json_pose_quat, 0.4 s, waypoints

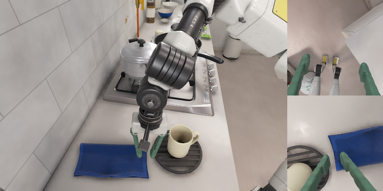R 619 -426 929, 9 3 -100, 83 -56 5, 26. L 512 -17 1035, 0 0 -100, 0 -100 0, 124. Camera 791 -181 1456, -40 -62 -67, -84 55 0
{"right": {"position": [0.619, -0.426, 0.929], "rotation": [0.005, 0.883, 0.468, 0.047], "gripper": 0.026}, "left": {"position": [0.512, -0.017, 1.035], "rotation": [0.000, -1.000, -0.001, 0.001], "gripper": 0.124}}

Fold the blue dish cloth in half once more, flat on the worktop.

{"right": {"position": [0.623, -0.424, 0.880], "rotation": [0.033, 0.881, 0.468, 0.063]}}
